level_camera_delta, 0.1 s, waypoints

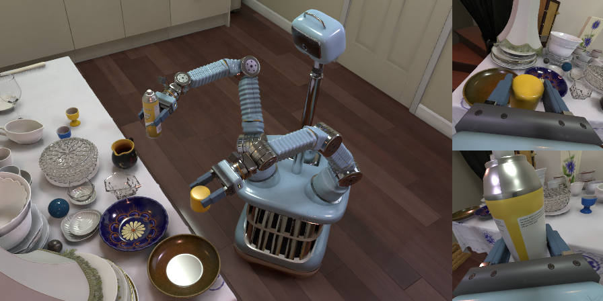R -259 1002 1256, -50 18 -85, -86 0 51, 65. L -44 923 809, -83 26 -50, -52 0 85, 60. Camera 1855, 2 68 74, 100 -4 0

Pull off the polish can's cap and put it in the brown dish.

R457494544500516500490 L509513458500498500490
